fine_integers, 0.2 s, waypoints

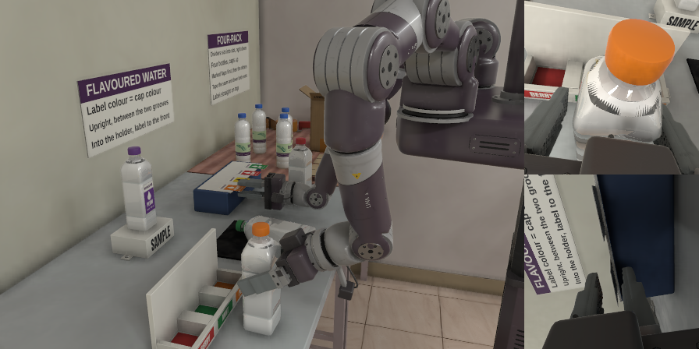R 602 6 72, 98 21 0, 0 0 -100, 24. L 288 439 110, 86 10 -50, 12 -99 2, 88. Base. Camera -92 1055 544, 49 -81 -32, -86 -51 -2
60188,635,7247,-13026,10531,-10529,2398,28794,43854,11034,-26747,-1742,-15466,8800,0,0,0

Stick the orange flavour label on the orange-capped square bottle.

60499,714,7249,-13069,10612,-10536,2398,28967,43903,10819,-26733,-1756,-15446,8800,0,41,3
